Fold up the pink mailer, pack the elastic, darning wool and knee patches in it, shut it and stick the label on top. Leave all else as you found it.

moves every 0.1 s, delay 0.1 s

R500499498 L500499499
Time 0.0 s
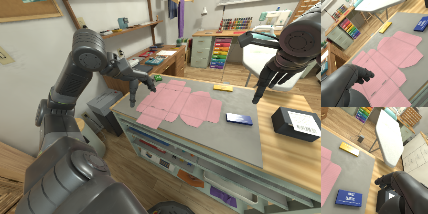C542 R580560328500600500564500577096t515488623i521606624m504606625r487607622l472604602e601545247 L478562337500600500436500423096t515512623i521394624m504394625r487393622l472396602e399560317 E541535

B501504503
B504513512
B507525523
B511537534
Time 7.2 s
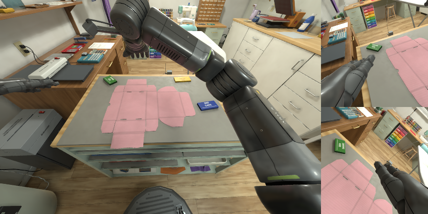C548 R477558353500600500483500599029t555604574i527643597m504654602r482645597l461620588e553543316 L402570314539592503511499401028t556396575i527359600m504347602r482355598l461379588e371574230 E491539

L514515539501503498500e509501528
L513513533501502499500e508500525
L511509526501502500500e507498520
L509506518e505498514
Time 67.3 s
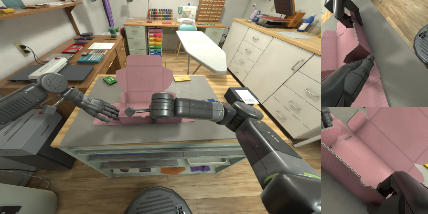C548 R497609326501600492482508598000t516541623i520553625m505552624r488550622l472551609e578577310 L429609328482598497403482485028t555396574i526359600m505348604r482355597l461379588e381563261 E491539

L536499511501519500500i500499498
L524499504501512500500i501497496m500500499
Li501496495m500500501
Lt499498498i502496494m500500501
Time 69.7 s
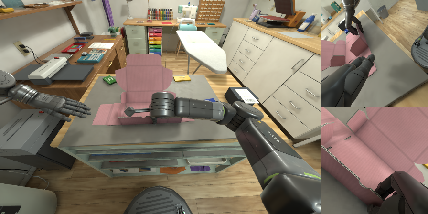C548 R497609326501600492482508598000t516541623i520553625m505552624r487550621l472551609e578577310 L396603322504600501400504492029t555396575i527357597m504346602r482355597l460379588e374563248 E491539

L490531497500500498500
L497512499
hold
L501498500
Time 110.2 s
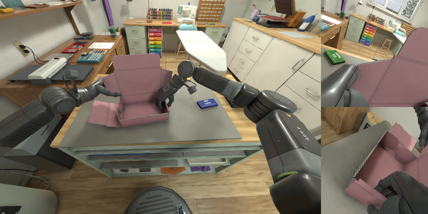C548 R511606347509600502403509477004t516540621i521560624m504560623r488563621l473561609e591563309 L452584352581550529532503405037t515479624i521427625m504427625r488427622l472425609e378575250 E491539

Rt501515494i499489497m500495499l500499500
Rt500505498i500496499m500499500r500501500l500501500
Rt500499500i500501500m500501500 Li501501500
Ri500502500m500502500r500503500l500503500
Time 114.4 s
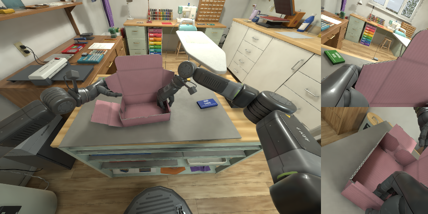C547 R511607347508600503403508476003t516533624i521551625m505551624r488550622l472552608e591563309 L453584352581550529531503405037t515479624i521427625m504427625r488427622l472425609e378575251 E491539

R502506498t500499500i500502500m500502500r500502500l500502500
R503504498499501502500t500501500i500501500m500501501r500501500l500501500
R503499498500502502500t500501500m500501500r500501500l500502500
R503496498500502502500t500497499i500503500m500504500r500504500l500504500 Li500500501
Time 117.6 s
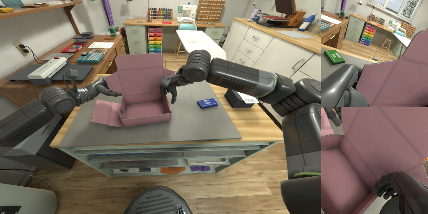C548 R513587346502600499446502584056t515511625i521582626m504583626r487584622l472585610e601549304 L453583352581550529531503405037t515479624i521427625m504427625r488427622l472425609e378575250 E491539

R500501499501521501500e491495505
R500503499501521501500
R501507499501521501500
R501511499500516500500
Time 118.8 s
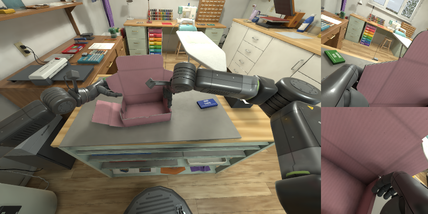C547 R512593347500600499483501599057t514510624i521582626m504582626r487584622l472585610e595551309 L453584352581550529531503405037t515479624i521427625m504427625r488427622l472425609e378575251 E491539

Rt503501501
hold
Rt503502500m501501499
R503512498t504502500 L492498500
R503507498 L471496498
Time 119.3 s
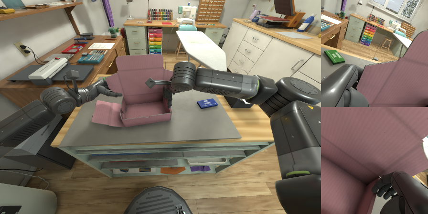C547 R512593347500600499483501599058t513510624i521583626m504583625r487584622l472585610e594551309 L453584352581550529531503405037t515479624i521427625m504427625r488427622l472425609e378575251 E491539

R503504498 L451493496501501500500
R502503498t504502501i499500499 L443491491502503501500
L447491489504506504500t500505500i500495500m500495500r500495500l500495500
L460492488506510507500t500511500i500490500m500489500r500489500l500489500
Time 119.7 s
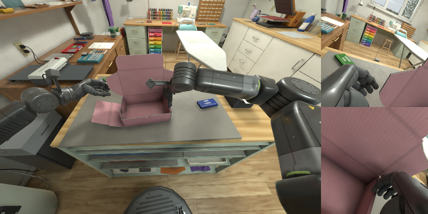C548 R512593346501600499483501599058t515510624i521583626m504583625r487584622l472585610e595550308 L437582350582550528530504405037t515479624i521427625m504427625r488427622l472425609e373571242 E491539

Rt503502501m500500501 L473494490508514509500i500490500r500489500l501492500
L482495491509516510500i500493500
Rt503502501i500500501 L486496492510517510500t500503500l500497500
L488496493510517511500
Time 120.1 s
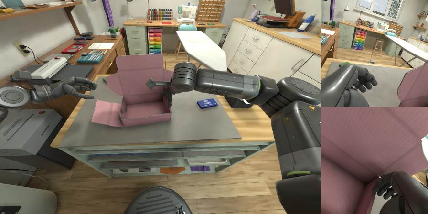C548 R512593346500600500483500599057t515511625i521583625m504584625r487584622l472585610e595550308 L424580346580557520513516402057t515489624i521417625m504417625r488416622l473416609e371571237 E491539

L489497493509517511500
Rt502499500 L491498493509517511500
Rt501505499i500497499m500498499 L492499493509516510500
Rt501512498i500493499m500496499 L492499493510516510500e503499510
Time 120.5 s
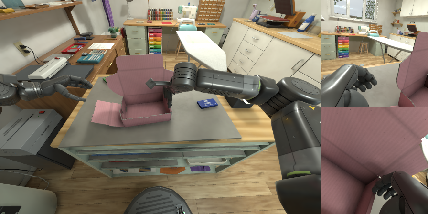C548 R513593346500600500483500599057t515511625i521583626m504584626r487584622l472585610e595550308 L419580343574566510488528405059t515490624i521416625m504416625r488416622l472413609e373573240 E491539

Rt501518498i500490499m500495499 L493500492509516510500
Rt501514499i500495500m500497500 L494502491509516511500
Rt501506499i500500501m499500500 L495504491509516511500
Rt500496501i500504501m500500501r500496500l500496500 L495505491509516511500
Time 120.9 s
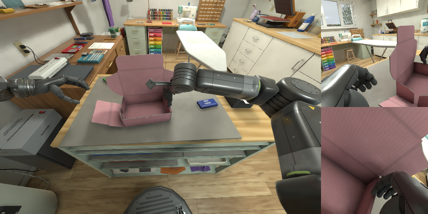C548 R512593346500600500483500599043t515519624i521575625m504579625r487584622l472585610e595550308 L415581339566575503463536414059t515490624i521416625m504416625r488416622l472413609e374573244 E491539

Rt500489501i500507501m500504501r501500500l500501500 L495506491509516510500
Rt500488501i500506500l500501500 L497506490509516510500
R502504499t500488501m500503500r500502500 L498507489509517510500
Rt500487500 L498507488509516511500
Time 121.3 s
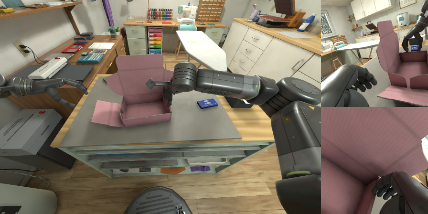C548 R512593347500600500483500599049t515517624i521581626m504582626r488583622l472585610e595550308 L413584336555583500441539430059t515490624i521416625m504416625r488416622l472413609e375573246 E491539

Rt500487500 L498508487509516511500
Rt500488500 L498509487509516510500
Rt500489500 L499510488509516510500
L499510488509516510500
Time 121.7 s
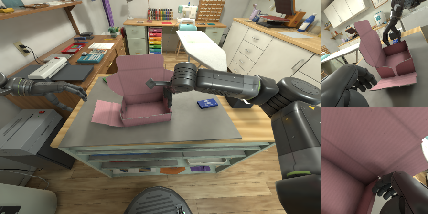C548 R512593347500600500483500599057t515510624i521583626m504583625r487583622l472585610e595550308 L411587331542591500422537450059t515490624i521416625m504416625r488416622l472413609e376573248 E491539

L500511487509516510500
Rt501495500 L500512486509516510500
Rt501497500 L501515488508514509500e498499497
Rt501499500 L503521493505509506500
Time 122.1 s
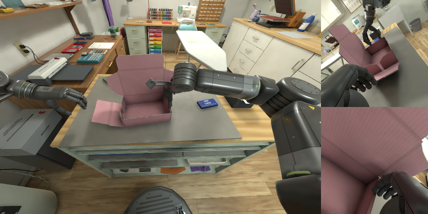C548 R512593347500600500483500599062t515505624i521583626m504583625r487583622l472585610e595550308 L410592327532595503410531470059t515490624i521416625m504416625r488416622l472413609e376573248 E491539

Rt501500500 L505527498
Rt501501500 L506530500
L506526501
Rt501502500 L505515501
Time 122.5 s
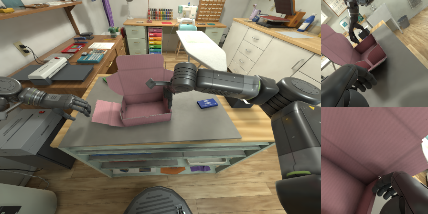C548 R512593347500600500483500599062t515506624i521583626m504583625r487583622l472585610e595550308 L411603325525597506405526481059t515490624i521416625m504416625r488416622l472413609e376576246 E491539

Rt501503500
Rt501504500 L501499499
Rt501505500
Rt501506500m499499500 L501499499
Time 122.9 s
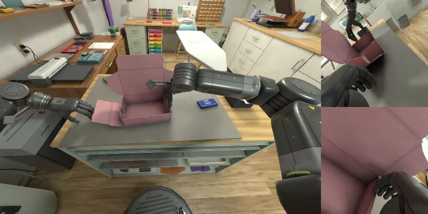C548 R512593346500600500483500599062t515506624i521583626m504584625r487583622l472585610e595550308 L412607325525597506405526481059t515490624i521416625m504416625r488416622l472413609e377577246 E491539

L513496503500500498500
Rt501507500 L528493507500501496500
Rt501507500 L537486508502501491500
Rt501508500 L536480507503500487500
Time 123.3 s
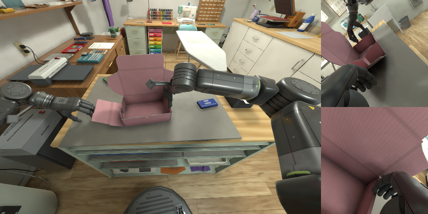C548 R513593346500600500483500599061t514507624i521583626m503584625r487583622l472585610e595550308 L416606327528596506406529481059t515490624i521416625m504417625r488416622l472413609e378578248 E491539

Rt502509500 L532477505503500486500e504505504
Rt502509500m501499500 L531477505502500489500
L531478505501500492500
Rt502509500m501498500 L532479505501500492500
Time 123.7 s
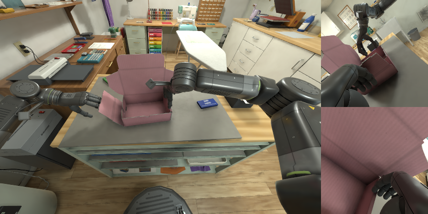C548 R513593346500600500483500599060t515508624i521583626m503583625r487583622l472585610e595550308 L430598329543590509412544483059t515490624i521416625m504417625r488416622l472413609e380581250 E491539

Rt502509500 L537484506502500491500m500499500
Rt502510500 L544490507502500489500i500501500r500501500l500501500
L542497507502500491500t500499500m500499501
L534502506m500500501l500501500
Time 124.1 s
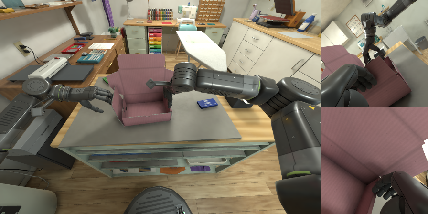C548 R513593346500600500483500599055t515512624i521583626m504582625r487583622l472585610e595550308 L444591332554584511418555484059t515490624i521416625m504417625r488416622l472413609e383584254 E491539

Rt501505501m500501500 L527505504e508504508
Rt501503501 L525506504t500498500i500499500m500501500r500501500l500501500
L524509503500500503500m500498500l500501500
Rt501501500 L520513503499500507500i500499500m500499500r500502500l500501500
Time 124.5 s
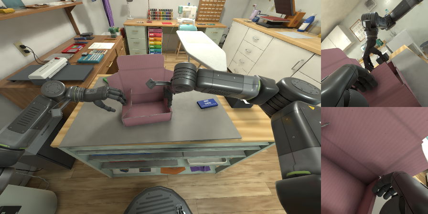C548 R513593347500600500483500599053t516515624i521583626m504582625r487583622l472585610e595550308 L455592334557581511420559485055t515490624i521420625m504420625r488416622l472414609e387587258 E491539

Rt501500500 L514512502498500510500t500498500i500501500r500502500l500502500
Rt500499500 L508509501498500512500i500502500m500500501l500501500
Rt500498500 L504507500498500513500t500495500r500502500l500502500
Rt500498500 L503506500498500513500t501487499i500507500m500504500r500504500l500504500
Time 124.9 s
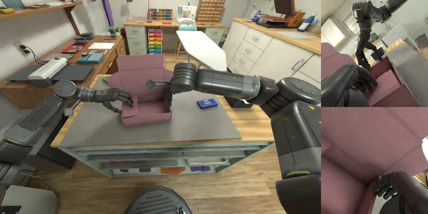C548 R512593347500600500483500599053t516515625i521583626m504583625r487583622l472585610e595550308 L461597336548587510415549484053t515487624i521419625m504419625r488418622l473417609e389586261 E491539

Rt500497500 L503506500497500513500t500492500i500504500m500502500r500506500l500506500
L502507500497500514500t500497500i500502500
Rt500496500 L502507499498500514500t500497500i500504500m500505500r500507500l500506500
Rt499496500 L501506499498500513500l500505500
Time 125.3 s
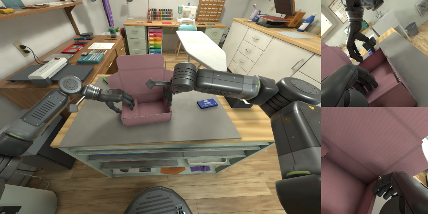C548 R512593347500600500483500599054t516514624i521583626m504582625r487583622l472585610e595550308 L461600336532595506407533482042t515479624i521423625m504421625r488424622l473422609e390582265 E491539

Rt499495500 L501506499498500512500t500496499i500504500r500504500
L500506499498500511500t500496500i500504500m500504500r500504500l500504500
Rt499494500 L500506499498500511500t500496500i500504500m500503500r500501500
L500506499498500511500t500497500m500503500r500501500l500503500
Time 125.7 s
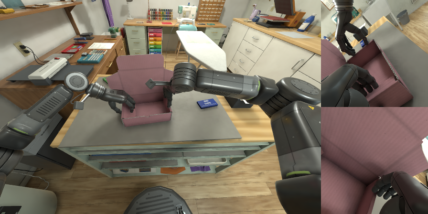C548 R512593347500600500483500599054t516513624i521583626m504582625r487583622l472585610e595550308 L461602335516599504403517481034t515476624i521427625m504426625r488429622l473427609e391578268 E491539

Rt499493500 L501509499498500512500t500496500i500504500m500503500r500501500l500503500e505489510
L501512500498500513500t500496499m500503499l500503500
Rt498492501 L500509499498500510500i500504499l500503500
L499504499499500506500t500495499i500505499m500503500r500501500l500503500
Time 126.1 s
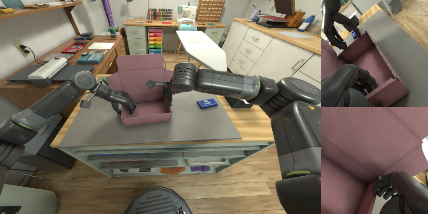C548 R512593347500600500483500599055t516513624i521583626m504582625r487583622l472585610e595550308 L460606335501600501402501481028t516472624i521430625m504429625r488431622l473431609e393574272 E491539

L498500499499500503500t500495499m500503500r500502500
Rt498492500 L498499499499500502500t500495499i500505499m500503500
L497499499499500502500t500494498i500506499m500504499l500501500
L496500499500500502500t500493498i500507499r500502499
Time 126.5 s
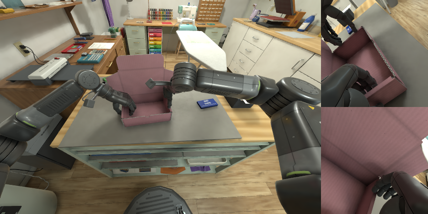C548 R512593347500600500483500599058t515510625i521583626m504583625r487583622l472585610e595550308 L460607335495600499402495481024t516470623i521431625m504431625r488432622l473434609e394573273 E491539

L496499499500499503500t500493498i500508499m500505499r500503499
Rt499498500 L495499499t500492498i500509498
Rt500500499 L496499499500500502500t501492498m500505499
Rt500501500 L496500499t501491498i499510498m500506499
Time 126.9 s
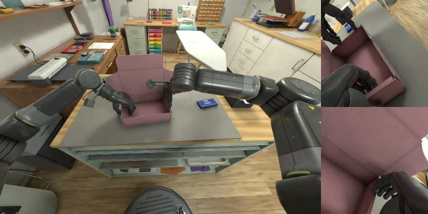C548 R512593346500600500483500599061t514506625i521583626m504583625r487583622l472585610e594550308 L459606335492600499402492481022t516468623i521432625m504431625r488432621l473434609e394572274 E491539

Lt501490497m500506498
Rt500503500i500499500 Lt501489496i499511497
Lt501488496i500512497m500507498
Rt500504500 Lt501487496r500503499
Lt501486496i500513497
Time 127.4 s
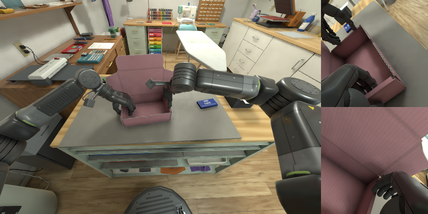C548 R512593346500600500483500599061t515507624i521583626m504583625r487583622l472585610e594550308 L459606335491600499402491482021t516467623i521432625m504431625r488433621l473434609e393572274 E491539

Rt500505500 Lt501485495i499513496m501508498
Rt500506500 Lt501484494i499514496
Ri500499499 Lt501483494i499515496
Rt500507500
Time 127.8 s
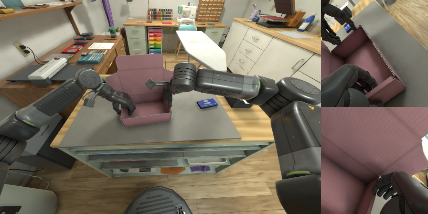C548 R512593346500600500483500599060t515507624i521583626m504583625r487583622l472585610e594550308 L459606335492600499402491482020t516467623i521432625m504432625r488433621l473434609e393572274 E491539

Rt500507500 Lt501481493m500509497
Rt500508500 Lt501486495i500511497m500506498
Lt500496499i500503499m500502499r500501500
Rt500509500 Lt500501500i500499500m500499500r500499500l500499500
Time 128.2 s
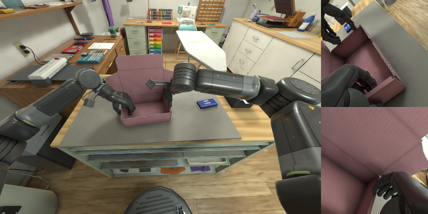C548 R512593346500600499483501599059t515508624i521582625m504583625r487583622l472585610e594550308 L459606335492600499402491482020t516467623i521432625m504432625r488433621l473434609e393572274 E491539

Rt500509501i499501501 Lt500502500i500499500m500498500r500498500l500498500
Rt500510501 Lt500496499i500504499m500502499r500501500l500499500
Lt502479493i500514497m500508498r500503499
Rt501510500 Lt504466484i499522493m500512496r500505499l500501500
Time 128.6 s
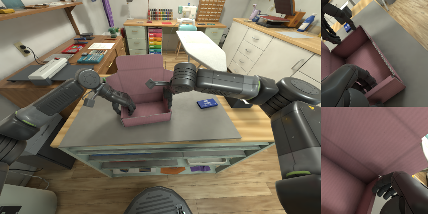C548 R512593346500600499483501599059t514509625i521583626m504583625r487583622l472585610e594551308 L458606335491600499402491481022t516467623i521430625m504430625r488431621l473433609e394572274 E491539

Lt504465482i499524492m500513496r500506499
Rt501510499
Rt502511499 Lr501505499
Ri501500500 Lt505471484m501509497r501504499l500502500
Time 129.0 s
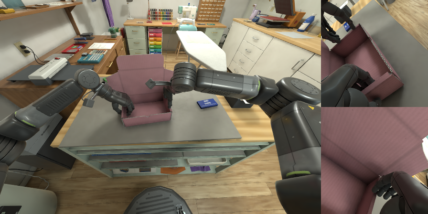C548 R512593346500600499483501599057t514511625i520583626m504583625r487583622l472585610e595550308 L458607335491600499402491481008t515459621i521437624m504436624r487436621l473434609e393572274 E491539

Lt504474486i500517494
Rt502506500 Lt504473486i500518494m500508498l500503500
Rt502504500 Lt504472485
Rt502502500m500501500 Lt504471484i498519493m500509497r500503499l500502500
Rt501500500
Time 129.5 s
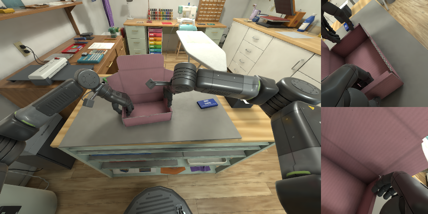C548 R512593346500600500483500599051t515517624i521583626m504583625r487583622l472585610e595550308 L458607335491600499402491481004t516457621i522439624m504438624r488438620l473437609e393572274 E491539

Rt501499501
Rt501497501 L502500500
Rt501496501m501501501 L502503500
Rt501495500m501500500 L502506500
Rt501494500 L502508500
